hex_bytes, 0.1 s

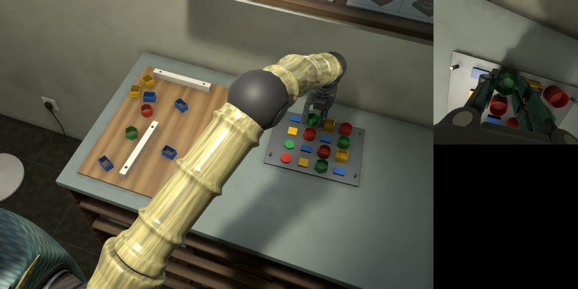R 335 1045 839, 0 100 1, 96 0 -29, 37. Base. Camera 1091, 1 82 57, 100 -1 0

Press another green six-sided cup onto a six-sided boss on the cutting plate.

8047FD82C800800800C0C800800800
